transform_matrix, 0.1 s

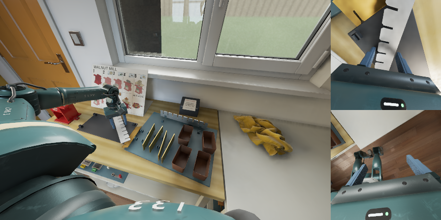R 269 -301 1111, 0 0 -100, 0 -100 0, 110. L 386 525 821, -8 -5 -100, -86 50 4, 57. Base. Head 31 39. Camera 103 44 1325, 67 40 -63, 51 -86 0
right matrix: 1.000 0.000 0.002 0.269 0.000 -1.000 0.003 -0.301 0.002 -0.003 -1.000 1.111; gripper: 0.110
left matrix: -0.499 -0.863 -0.078 0.386 -0.863 0.503 -0.048 0.525 0.081 0.043 -0.996 0.821; gripper: 0.057
base: 0.000 0.000 0.000
head: 0.541 0.680

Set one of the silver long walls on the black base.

left gripper: 0.017
head: 0.539 0.680
